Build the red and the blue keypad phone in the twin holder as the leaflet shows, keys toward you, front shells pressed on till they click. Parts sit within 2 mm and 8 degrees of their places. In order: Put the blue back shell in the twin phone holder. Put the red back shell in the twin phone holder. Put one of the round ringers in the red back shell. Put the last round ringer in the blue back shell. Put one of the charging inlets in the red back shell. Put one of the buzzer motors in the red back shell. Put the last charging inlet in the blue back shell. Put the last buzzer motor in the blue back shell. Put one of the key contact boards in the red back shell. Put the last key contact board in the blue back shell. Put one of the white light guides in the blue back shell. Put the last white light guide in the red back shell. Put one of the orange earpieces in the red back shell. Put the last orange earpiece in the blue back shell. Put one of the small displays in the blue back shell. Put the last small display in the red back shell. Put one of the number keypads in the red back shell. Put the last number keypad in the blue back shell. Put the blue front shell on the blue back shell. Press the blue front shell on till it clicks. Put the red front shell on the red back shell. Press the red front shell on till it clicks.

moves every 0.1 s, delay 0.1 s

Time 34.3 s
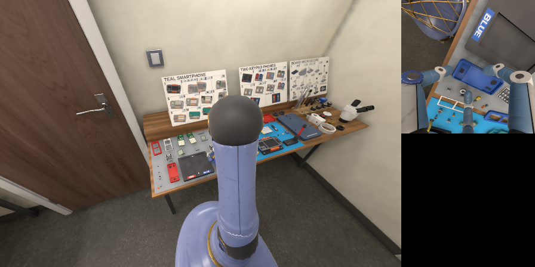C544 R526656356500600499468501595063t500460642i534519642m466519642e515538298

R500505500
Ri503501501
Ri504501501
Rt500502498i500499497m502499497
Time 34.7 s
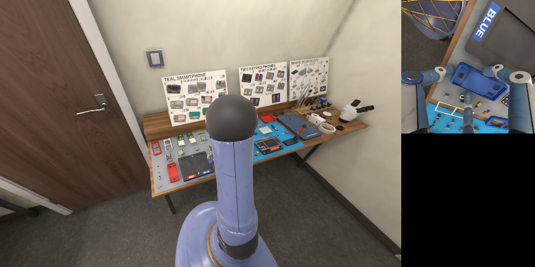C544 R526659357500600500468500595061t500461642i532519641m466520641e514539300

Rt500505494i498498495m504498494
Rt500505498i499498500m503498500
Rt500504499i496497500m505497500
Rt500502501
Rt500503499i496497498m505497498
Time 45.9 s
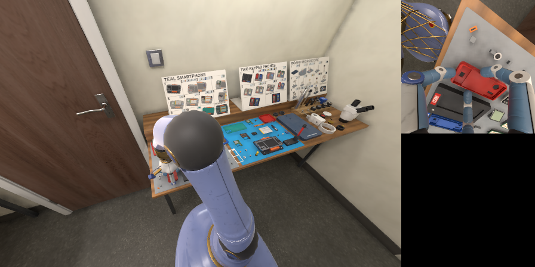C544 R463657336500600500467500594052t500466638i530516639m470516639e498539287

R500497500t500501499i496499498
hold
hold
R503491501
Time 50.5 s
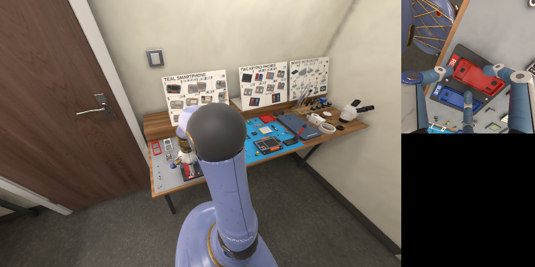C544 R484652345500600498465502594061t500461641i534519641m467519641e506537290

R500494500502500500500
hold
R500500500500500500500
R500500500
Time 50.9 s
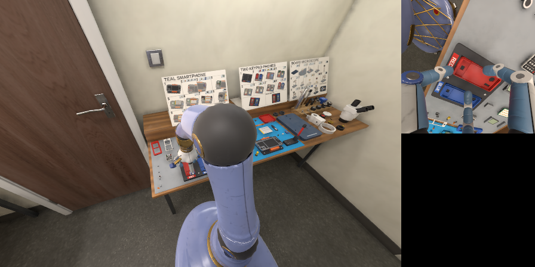C544 R484650346500600500465500594061t500461641i534519641m467519641e509536287

hold
hold
R492498498500508500500t500502498i498499497m502499497
R484496497500516500500t500506494i493496492m507496492
R478496496500522500500t500511492i490494492m510494492
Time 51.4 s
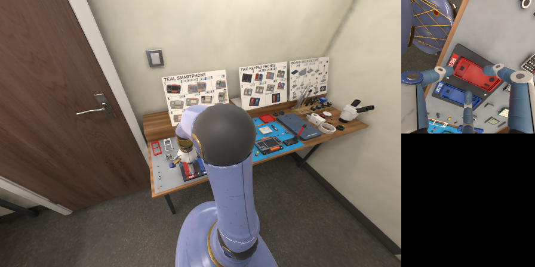C544 R483650345500600500470500595060t500462641i533519640m467519640e508536287

R474497495500526500500i490495495m509495495
R471497493501529500500t500506497i491495498m508495498
R468498493501531500500i490495500m510494500e483504495
R467499493500533501500t500503500i496497500m505498500e480505495
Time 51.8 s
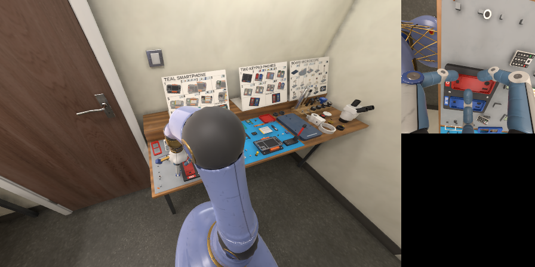C544 R472648343500600500506500600036t500473633i522513633m478513633e504537286

R467500493500533501500t500505500i496497500m505498500
R468502493500533501500t500506500i497498500m503499500
R469504494501531500500
R471505494501528500500t500505500
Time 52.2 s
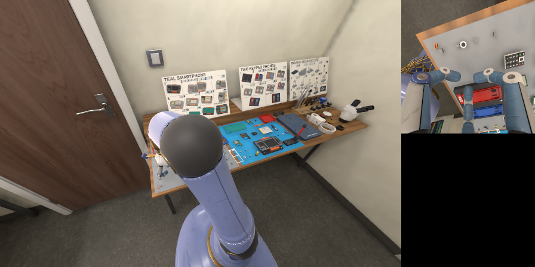C544 R458648340500600500551500586023t500478633i516509633m484509633e495539285

R476506495500524501500t500500499i499500499m501499499
R482507496500519501500t500502499i496498498m504497498
R486507497500514501500t500502500i500501500m500499500
R492504498500508501500t500502499i499499499m501499499
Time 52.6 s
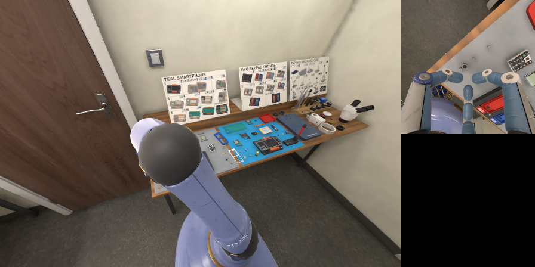C544 R448651338500600500579500562018t500481632i514508632m486508632e487543283

Rt500502500i502501501m498501501
hold
hold
R500510499
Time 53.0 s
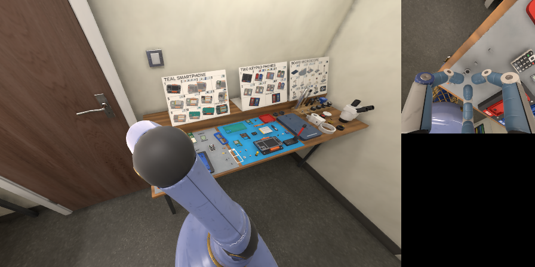C544 R446652337500600500583500556016t500483632i514508632m486508632e486544283

R500520499
R500522499
R501519499
R501510500
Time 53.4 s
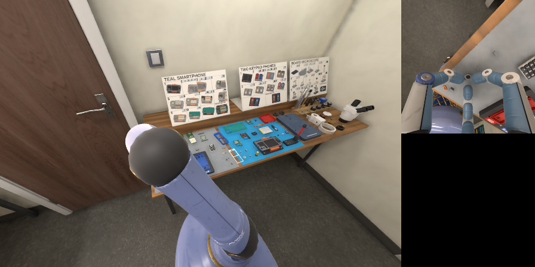C544 R446657337500600500583500556017t500484632i514508633m486508633e483546285

R500504500
hold
hold
Rt500505500i497497501m505498500
hold
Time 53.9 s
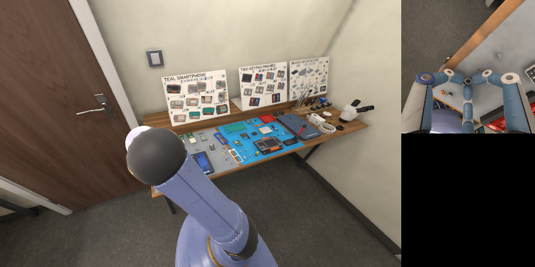C544 R446661337500600500583500556016t500484632i513509632m486508633e481547285

Rm505498500
R500500500t500500499i499498498m502499498
Rt500501498i498497497m503498497
hold
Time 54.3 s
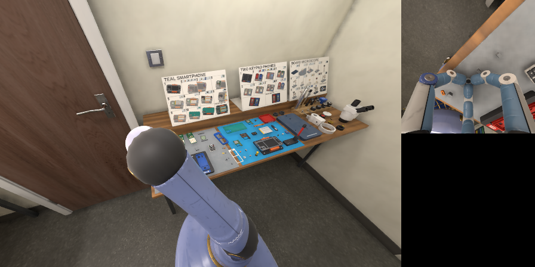C544 R446661337500600500583500556010t500487632i511508633m489507633e482547285

Rt500502499i498498499m502499499
Rt500502500m501499500
R500498500
R500493500
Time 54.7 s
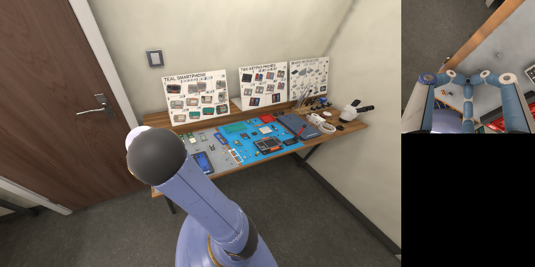C544 R446661337500600500583500556009t500487632i510507632m490506632e482547285

R500489500
R500486500
R500488501
R500493500
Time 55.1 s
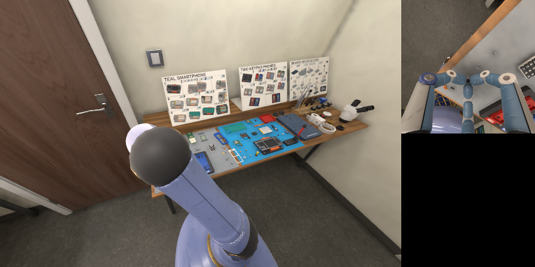C544 R446656337499600500583501556008t500488632i510507632m490506632e484545284

hold
hold
hold
R502492502
R506484504
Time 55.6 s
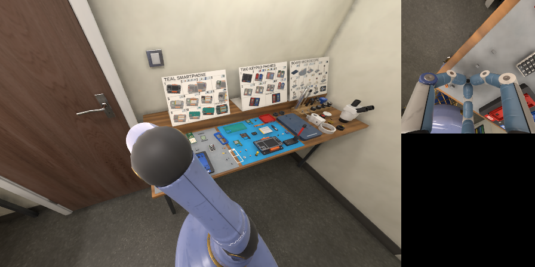C544 R446655337500600500583500556008t500488632i510507632m490506632e485544284

R516485511
R526492519
R533497525
R536498526500500499500
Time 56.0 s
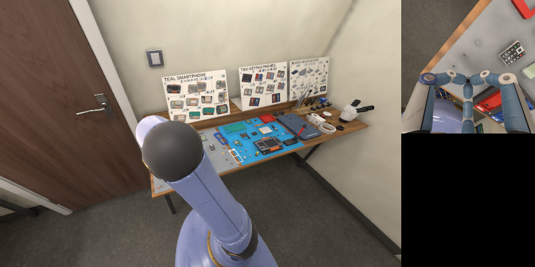C544 R454650343499600500583501556008t500488632i510507632m490506632e489542285

R536500526
R536502526
R533506524
R528509520
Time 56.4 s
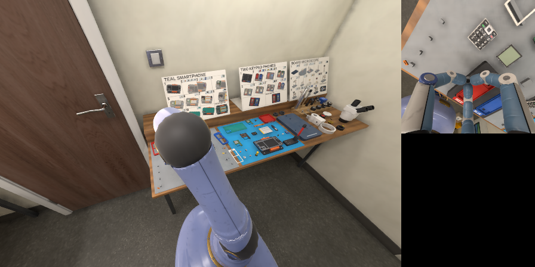C544 R469651354500600500583500556008t500488632i510507632m490506632e492542291

R519510514
R512508509
R506505504
hold
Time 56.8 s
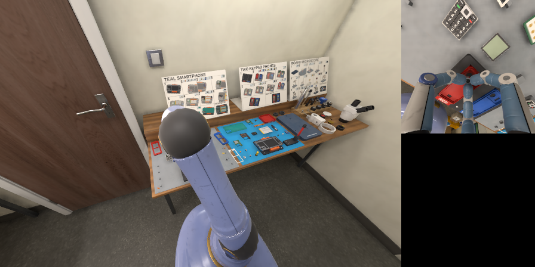C544 R476654359500600500583500556008t500488632i510507632m490506632e493544296

hold
R500499500
R501500500
R500505500
R500509501500500501500e494504504
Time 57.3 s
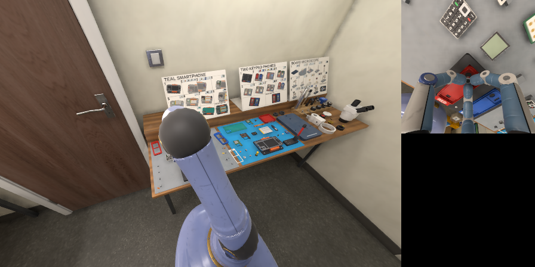C544 R477655360500600500583500556008t500488632i510507632m490506632e492544296

R500506501t500502498i499499499m501498499
R500502500
hold
hold
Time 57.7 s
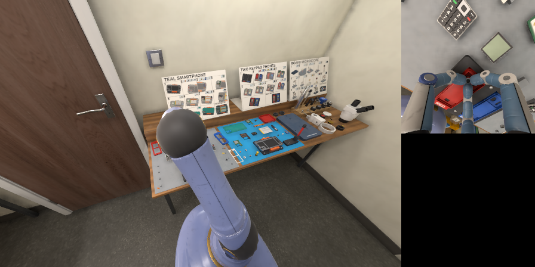C544 R476657360499600500583501556008t500488632i510507632m489505632e491545297

Rt500501499i499499500m501499499
Rt500501500i499500500m501500500
Rt500499500i501500500m500501500
Rt500498500i501501500m499501500
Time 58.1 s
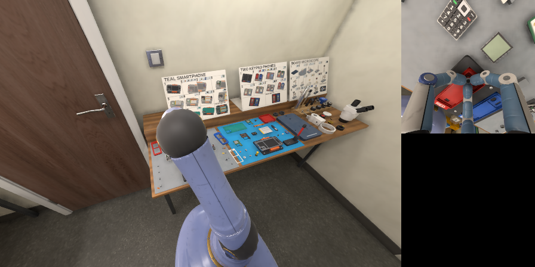C544 R476657360499600500583501556009t500488632i510507632m489505633e491545297

Rt500497500i502501500m498501500
Rt500497500i503502500m497501500
hold
hold
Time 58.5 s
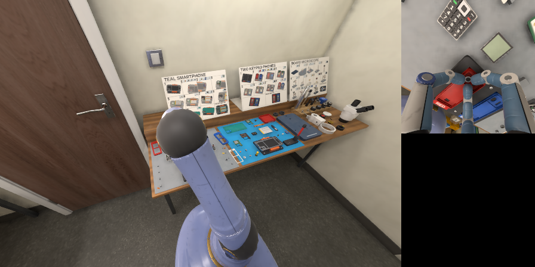C544 R476657360499600500583501556013t500485632i512508632m487507633e491545297

Ri502501501
R500496500
R500491500
R500488500m499501500
R501488500500500499500t500500501i500499500
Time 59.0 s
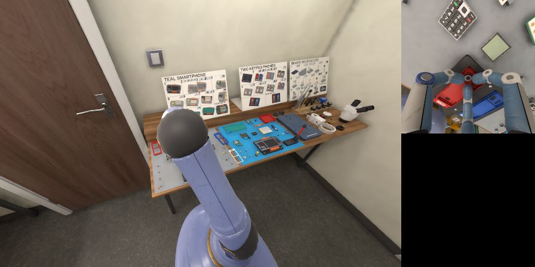C544 R476655360499600500583501556016t500484632i514509632m486507633e492544296

R501492500
hold
hold
Rt500499500
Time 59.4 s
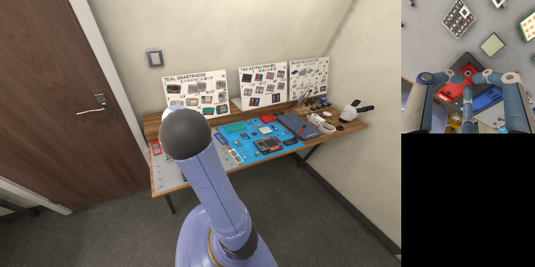C544 R477652360500600500583500556017t500484632i514508632m485508633e493543295

R502499500
R513496501
R528492502
R543492503
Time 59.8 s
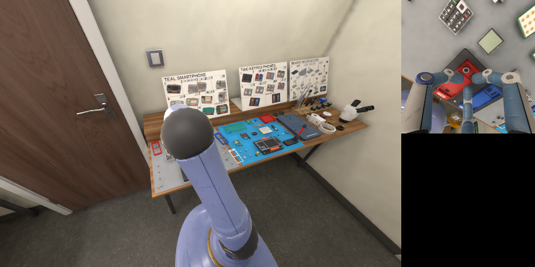C544 R480651360500600500583500556017t500483632i514508632m485508633e494543295

R552494503
R557497503
R558499503
R556500504
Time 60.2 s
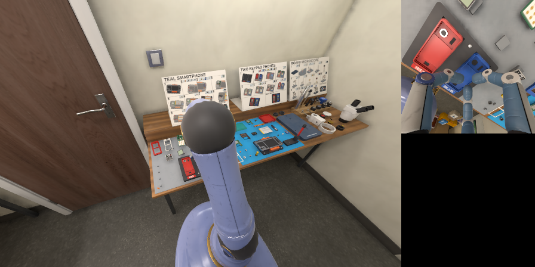C544 R502649362500600500583500556017t500483632i514508632m485508633e503539295

R557500504
R556502504
R553505503
R543507502
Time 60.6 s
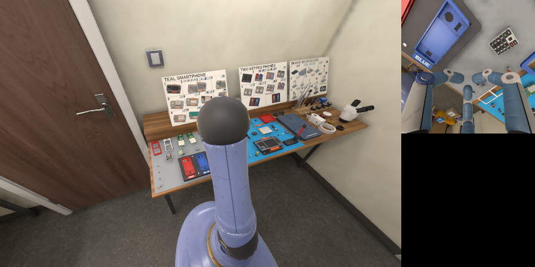C544 R526650363499600500583500556017t500483632i514508632m485508633e510539299

R530507502
R515504501
R505501501
hold
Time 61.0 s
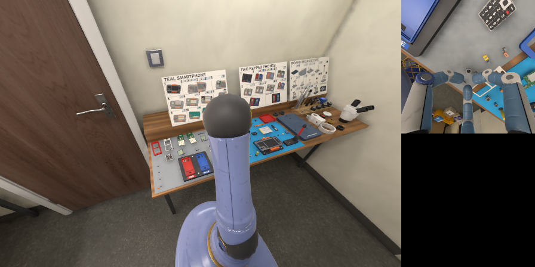C544 R537652364500600500583500556017t500483632i514508632m485508633e513540304

R500500500
R500502500
R499510500
R499519501499501500500
R500521502e493509516
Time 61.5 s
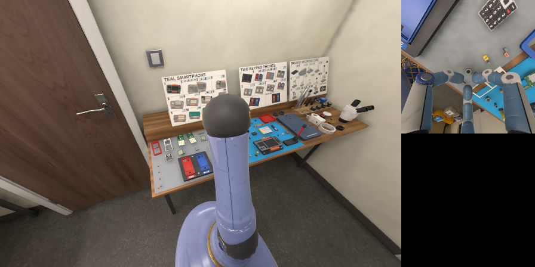C544 R537654364500600500583500556017t500483632i514508632m485508633e512541305

R500518501e495508513
R500510500e498504506
R500503499e500501501
Re500499499
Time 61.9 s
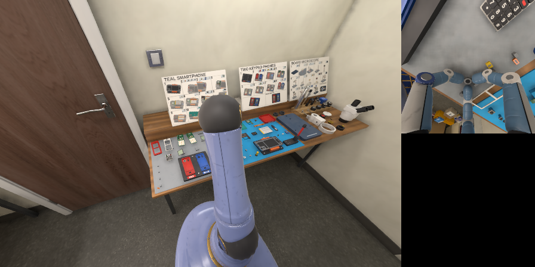C544 R537661365500600499583500556017t500483632i514508632m485508633e511544310

hold
Rt500503500i498499500m503499500
Rt500505500i496498500m505498500
Ri496498500
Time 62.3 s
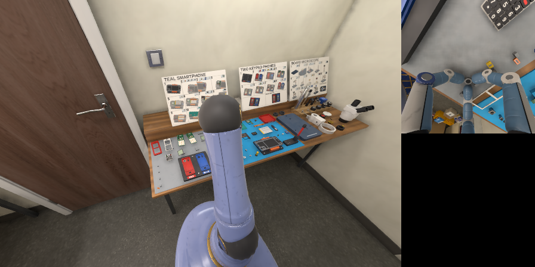C544 R537661364500600500583500556015t500485632i513508632m486507633e511544310

Rt500500499i499499500m501500500
Rt500502499i497498498m503498498
Rm504498497
Rt500502499
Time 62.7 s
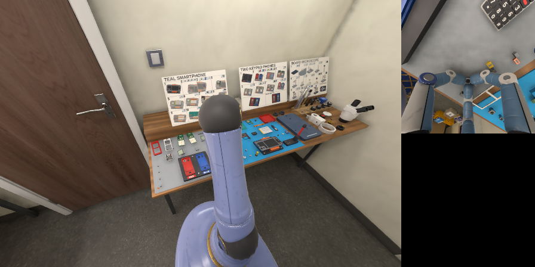C544 R537661365500600500583500556009t500487632i511506632m490506632e511544310

Rt500502499
R500500500
R500496500i497498498
R500491500
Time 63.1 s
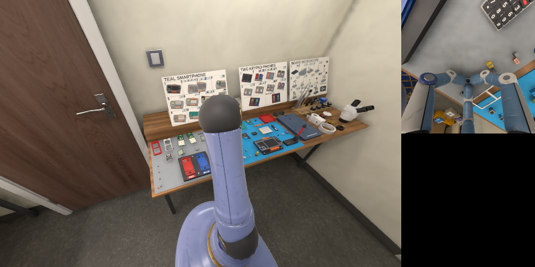C544 R537661364500600500583500556008t500487632i511506632m490506632e511544310

R500487500
R499487500
R500492500
hold
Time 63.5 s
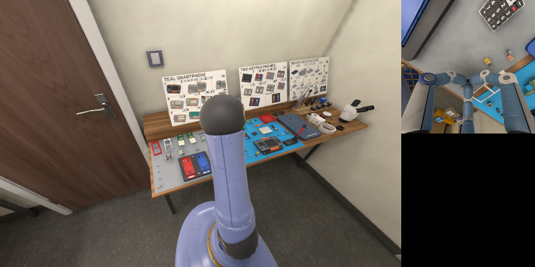C544 R537656364500600500583500556008t500487632i511506632m490506632e511542307

R500499501
hold
R500498500
R497491500
